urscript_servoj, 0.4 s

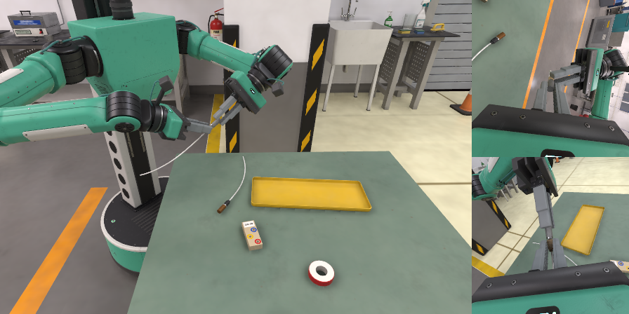R joints 80 62 -80 111 -60 35 -38, 600 -154 1015, 31 85 -43, 94 -35 -1, 10. L joints 74 12 -58 75 -70 79 -154, 617 -111 1032, -28 -76 -58, -40 -46 80, 12. Torso joints 558. Camera 1102 -624 1366, -54 64 -55, 77 64 -1
servoj([1.4000, 1.0840, -1.3884, 1.9454, -1.0396, 0.6114, -0.6650]) # right
rq_move(231) # right
servoj([1.2963, 0.2123, -1.0090, 1.3146, -1.2246, 1.3728, -2.6905]) # left
rq_move(227) # left
set_torso([0.558])

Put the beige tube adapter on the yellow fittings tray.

servoj([1.4007, 1.0852, -1.3878, 1.9457, -1.0392, 0.6126, -0.6642]) # right
rq_move(255) # right
servoj([1.3003, 0.2118, -1.0120, 1.3152, -1.2290, 1.3766, -2.7047]) # left
rq_move(204) # left
